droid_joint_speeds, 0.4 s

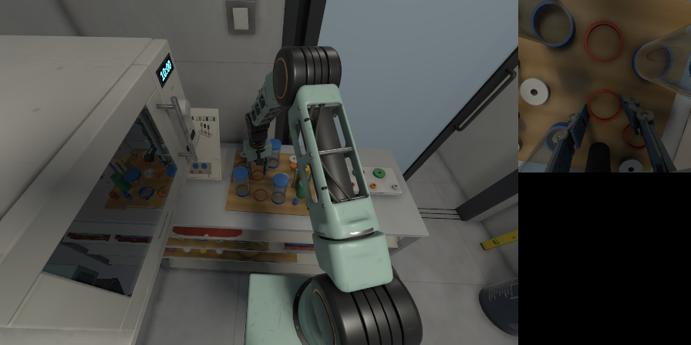R joints -14 57 6 88 -9 36 1, 551 173 29, 0 0 -100, -41 91 0, 57. Torso joints 392. Base. Camera -6 139 760, 61 3 -79, 5 -100 0

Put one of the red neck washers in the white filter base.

[0.03, -0.33, 0.04, 0.08, 0.03, 0.25, -0.02, 0.62, 0.001, 0.000, 0.000, 0.000]
